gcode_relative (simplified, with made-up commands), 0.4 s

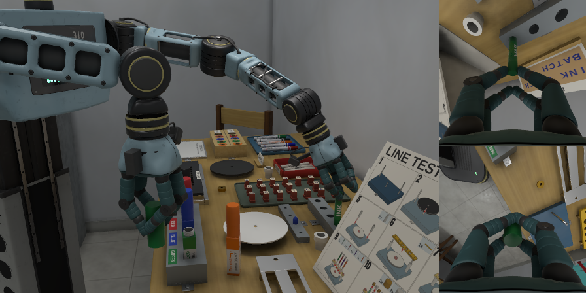R 519 -213 214, 0 0 -100, 99 15 0, 0, tips 19 0 127, 19 6 132, -19 0 127, -19 -6 133. L 710 246 121, 50 5 -86, -9 100 0, 9, tips 19 12 130, 19 -13 130, -19 -6 127, -19 5 127. Base. Camera 865 -627 487, -47 84 -29, 88 48 -2

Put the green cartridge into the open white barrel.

T2 G91 G1 X0.3 Y-0.1 Z11.0 A0.0 B0.0 C0.0 S0.0
T2 M100 (thumb) 0.0 -1.4 -0.2
T2 M100 (index) 0.0 2.0 -0.9
T2 M100 (middle) 0.0 1.1 -0.6
T2 M100 (ring) 0.0 -1.0 -0.6
